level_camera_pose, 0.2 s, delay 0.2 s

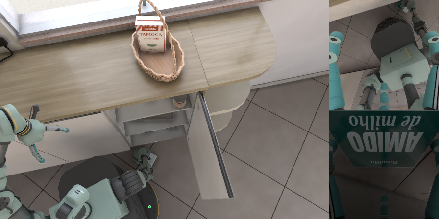R -283 1894 382, -37 91 20, -80 -21 -56, 142, tips 0 -89 143, 77 45 143, -77 44 142. L -491 851 227, 0 100 0, 88 0 47, 142, tips 0 82 147, 71 -41 147, -71 -41 147. Camera 1956, -2 92 38, 100 2 0
R429974345463591520420479444142t500500500i500500500m500500500 L377713307500600500588500547142t500500500i500500500m500500500

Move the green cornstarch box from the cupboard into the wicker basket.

R428976346
